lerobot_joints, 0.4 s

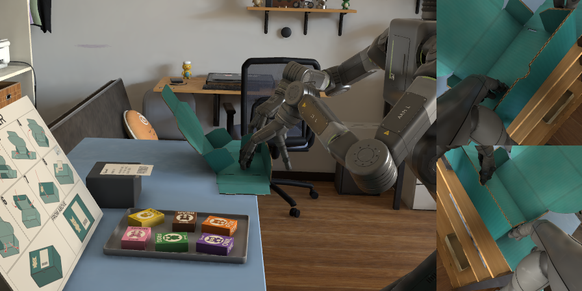R joints 38 52 -50 125 46 -68 28, 399 -163 902, 1 2 -100, 84 54 2, 96, tips 15 -13 123, 23 103 125, 6 107 125, -10 40 66, -22 39 60. L joints 40 26 -54 116 27 -90 45, 415 54 881, -8 3 -100, -95 29 9, 96, tips 15 12 123, 21 -105 124, 4 -114 124, -12 -107 122, -28 -103 103. Torso joints 324. Base. Camera 516 1487 1341, 2 -96 -27, -100 -3 3
{"right_j1.pos": 38.0, "right_j2.pos": 52.3, "right_j3.pos": -49.9, "right_j4.pos": 125.0, "right_j5.pos": 45.6, "right_j6.pos": -67.6, "right_j7.pos": 27.5, "right_grip.pos": 100, "right_thumb_x.pos": 15.3, "right_thumb_y.pos": -12.6, "right_thumb_z.pos": 122.8, "right_index_x.pos": 22.5, "right_index_y.pos": 102.6, "right_index_z.pos": 125.4, "right_middle_x.pos": 5.9, "right_middle_y.pos": 107.0, "right_middle_z.pos": 124.8, "right_ring_x.pos": -9.9, "right_ring_y.pos": 40.0, "right_ring_z.pos": 66.2, "right_little_x.pos": -21.6, "right_little_y.pos": 39.2, "right_little_z.pos": 59.8, "left_j1.pos": 39.7, "left_j2.pos": 26.2, "left_j3.pos": -53.7, "left_j4.pos": 115.5, "left_j5.pos": 26.6, "left_j6.pos": -90.4, "left_j7.pos": 44.5, "left_grip.pos": 100, "left_thumb_x.pos": 15.4, "left_thumb_y.pos": 12.4, "left_thumb_z.pos": 122.9, "left_index_x.pos": 21.0, "left_index_y.pos": -105.4, "left_index_z.pos": 124.3, "left_middle_x.pos": 3.9, "left_middle_y.pos": -113.9, "left_middle_z.pos": 123.5, "left_ring_x.pos": -12.4, "left_ring_y.pos": -106.9, "left_ring_z.pos": 121.7, "left_little_x.pos": -27.8, "left_little_y.pos": -102.8, "left_little_z.pos": 103.1, "t1.pos": 324.1, "forward.pos": 0.0, "left.pos": 0.0, "turn_left.pos": 0.0}

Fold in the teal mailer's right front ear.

{"right_j1.pos": 44.1, "right_j2.pos": 37.2, "right_j3.pos": -54.9, "right_j4.pos": 125.0, "right_j5.pos": 38.2, "right_j6.pos": -89.1, "right_j7.pos": 42.6, "right_grip.pos": 100, "right_thumb_x.pos": 15.3, "right_thumb_y.pos": -12.8, "right_thumb_z.pos": 123.3, "right_index_x.pos": 24.2, "right_index_y.pos": 107.2, "right_index_z.pos": 123.1, "right_middle_x.pos": 5.9, "right_middle_y.pos": 107.0, "right_middle_z.pos": 125.8, "right_ring_x.pos": -9.9, "right_ring_y.pos": 40.1, "right_ring_z.pos": 66.2, "right_little_x.pos": -21.4, "right_little_y.pos": 39.2, "right_little_z.pos": 59.9, "left_j1.pos": 39.7, "left_j2.pos": 25.7, "left_j3.pos": -53.7, "left_j4.pos": 113.7, "left_j5.pos": 28.7, "left_j6.pos": -91.3, "left_j7.pos": 43.9, "left_grip.pos": 95, "left_thumb_x.pos": 15.4, "left_thumb_y.pos": 12.5, "left_thumb_z.pos": 122.8, "left_index_x.pos": 20.9, "left_index_y.pos": -105.6, "left_index_z.pos": 124.3, "left_middle_x.pos": 4.0, "left_middle_y.pos": -100.1, "left_middle_z.pos": 127.6, "left_ring_x.pos": -12.5, "left_ring_y.pos": -107.0, "left_ring_z.pos": 121.2, "left_little_x.pos": -28.3, "left_little_y.pos": -104.1, "left_little_z.pos": 102.5, "t1.pos": 323.7, "forward.pos": 0.0, "left.pos": 0.0, "turn_left.pos": 0.0}
